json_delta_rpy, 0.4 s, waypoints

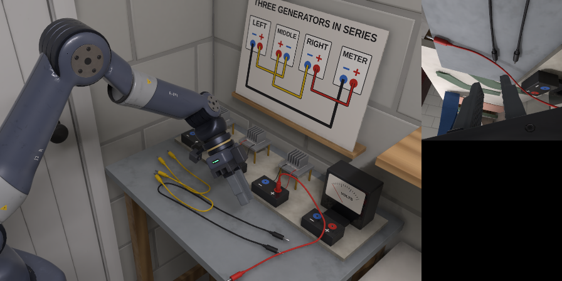R 422 -414 111, -33 -59 -74, 93 -8 -35, 25. Camera -298 -570 760, 79 26 -56, 32 -95 0

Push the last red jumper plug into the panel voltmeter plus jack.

{"arm": {"position": {"x": -35.4, "y": -4.7, "z": -5.8}, "rotation": {"roll": 3.6, "pitch": -17.2, "yaw": -37.6}}}
